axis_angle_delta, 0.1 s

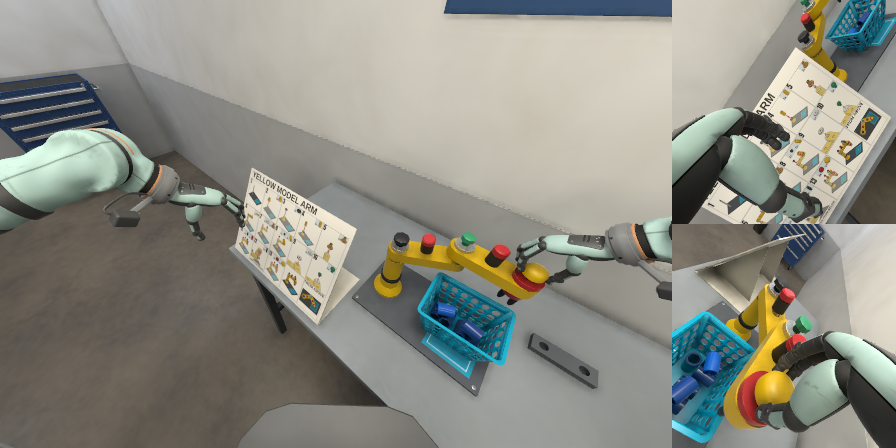R 375 -385 257, 0 2 -100, 71 71 2, 32, tips 13 16 104, 21 60 105, 5 62 105. L 431 247 307, 0 1 -100, -57 82 0, 64, tips 13 -1 104, 20 -78 106, 5 -78 106. Base. Head 2 40. Camera 113 2 633, 72 2 -70, 3 -100 0

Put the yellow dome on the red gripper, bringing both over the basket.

right position: -0.1 0.0 -1.0; rotation: 0.94 -0.16 0.31 0.1; gripper: 1.7; thumb: 0.2 2.6 -0.8; index: -0.2 -1.2 -0.3; middle: 0.0 -1.3 -0.4
left position: 0.0 0.0 0.0; gripper: 6.5; thumb: 0.0 0.0 0.0; index: 0.0 0.0 0.0; middle: 0.0 -0.1 0.0
base: 0.0 0.0 0.0
